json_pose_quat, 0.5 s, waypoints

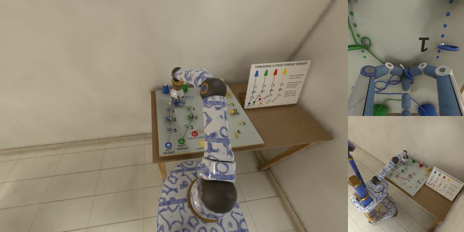R 656 49 788, 1 1 -100, 48 88 1, 18, tips 0 -17 133, 15 9 133, -15 9 133. Base. Head -6 51. Camera 15 143 1456, 62 -7 -78, -11 -99 0
{"arm": {"position": [0.656, 0.049, 0.788], "rotation": [0.002, 0.248, 0.969, 0.005], "gripper": 0.018, "thumb": [0.000, -0.017, 0.133], "index": [0.015, 0.009, 0.133], "middle": [-0.015, 0.009, 0.133]}, "base": [0.000, 0.000, 0.000], "head": [-0.113, 0.897]}

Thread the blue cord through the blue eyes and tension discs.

{"arm": {"position": [0.647, 0.058, 0.785], "rotation": [0.001, 0.247, 0.969, 0.005], "gripper": 0.017, "index": [0.015, 0.008, 0.133]}, "head": [-0.111, 0.897]}
